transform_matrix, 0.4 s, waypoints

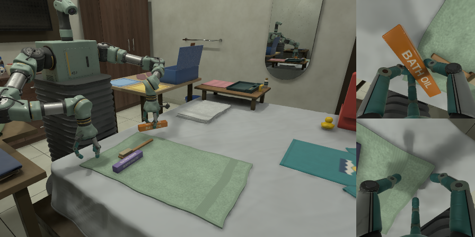R 425 -232 47, 7 0 -100, -100 -3 -7, 70, tips 0 -43 146, 37 21 146, -37 21 147. L 505 137 81, 0 0 -100, 85 -52 0, 23, tips 0 27 146, 6 -14 140, -5 -14 140. Base. Camera 1279 -788 597, -50 78 -37, 84 54 0
right matrix: 0.028 -0.997 0.068 0.425 -1.000 -0.028 0.001 -0.232 0.001 -0.068 -0.998 0.047; gripper: 0.070; thumb: 0.000 -0.043 0.146; index: 0.037 0.021 0.146; middle: -0.037 0.021 0.147
left matrix: 0.520 0.854 0.000 0.505 0.854 -0.520 0.004 0.137 0.003 -0.002 -1.000 0.081; gripper: 0.023; thumb: 0.000 0.027 0.146; index: 0.006 -0.014 0.140; middle: -0.005 -0.014 0.140
base: 0.000 0.000 0.000

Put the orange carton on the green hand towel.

right index: 0.038 0.021 0.146
left matrix: 0.003 1.000 0.002 0.567 1.000 -0.003 0.003 0.042 0.003 0.002 -1.000 0.073; gripper: 0.008; thumb: 0.000 -0.003 0.130; index: -0.008 0.005 0.127; middle: 0.010 0.005 0.125
